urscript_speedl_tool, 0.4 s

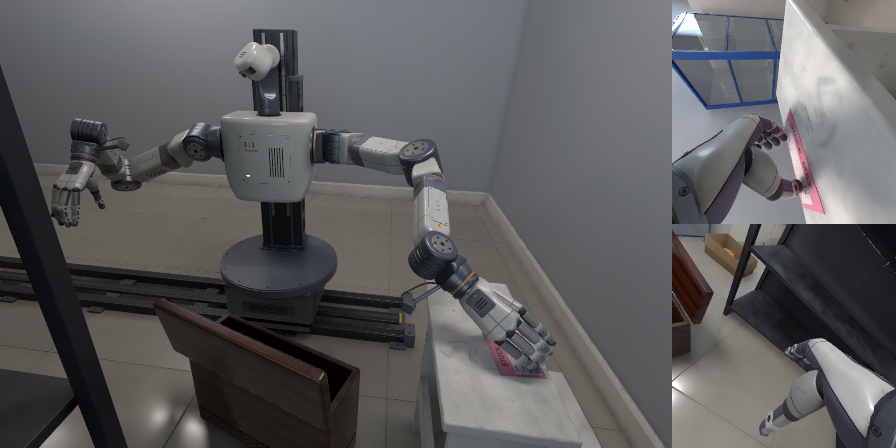R -664 399 911, 0 100 0, -6 0 -100, 96, tips 15 -12 123, 21 106 124, 4 106 125, -13 107 122, -28 104 102. L 341 466 507, 77 64 7, -13 6 99, 63, tips 15 -8 125, 21 -86 125, 4 -86 125, -12 -87 122, -28 -89 109. Base. Camera 983, 1 42 91, 100 -2 0

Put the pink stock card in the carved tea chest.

speedl(in_tool([0.000, 0.000, 0.000, 0.00, 0.00, 0.00]), a=5) # right
rq_move(0) # right
set_thumb([0.000, 0.000, 0.000]) # right
set_index([0.000, 0.000, 0.000]) # right
set_middle([0.000, 0.000, 0.000]) # right
set_ring([0.000, 0.000, 0.000]) # right
set_little([0.000, 0.000, 0.000]) # right
speedl(in_tool([0.004, -0.001, 0.000, 0.01, -0.20, 0.01]), a=5) # left
rq_move(23) # left
set_thumb([0.004, 0.027, -0.002]) # left
set_index([0.002, -0.027, -0.002]) # left
set_middle([0.000, -0.016, 0.000]) # left
set_ring([0.000, -0.016, 0.000]) # left
set_little([0.000, -0.013, -0.005]) # left
set_base([0.000, 0.000, 0.000])
